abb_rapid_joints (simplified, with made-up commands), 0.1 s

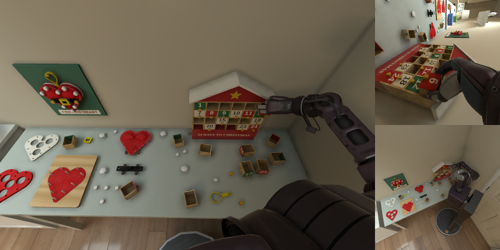R joints -32 60 37 87 -71 51 63, 398 -519 1038, 64 -31 -70, 44 90 1, 41, tips 13 12 104, 20 65 105, 5 65 105, -9 35 47, -18 36 43. Torso joints 806. Base. Head -26 52. Camera 118 -37 1521, 56 -27 -78, -44 -90 0
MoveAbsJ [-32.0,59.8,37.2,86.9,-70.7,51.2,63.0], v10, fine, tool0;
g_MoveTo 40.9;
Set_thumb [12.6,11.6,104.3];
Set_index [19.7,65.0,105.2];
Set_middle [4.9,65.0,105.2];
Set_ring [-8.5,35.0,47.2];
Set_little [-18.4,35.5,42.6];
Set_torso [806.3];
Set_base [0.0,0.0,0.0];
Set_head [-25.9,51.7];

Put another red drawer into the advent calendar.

MoveAbsJ [-30.3,60.7,35.4,85.4,-70.2,51.1,62.5], v80, fine, tool0;
g_MoveTo 25.9;
Set_thumb [13.7,30.7,100.7];
Set_index [18.8,55.0,103.5];
Set_middle [5.4,56.0,102.3];
Set_ring [-8.7,35.2,47.1];
Set_little [-18.1,35.5,42.4];
Set_base [0.1,0.1,0.0];
Set_head [-25.7,51.6];
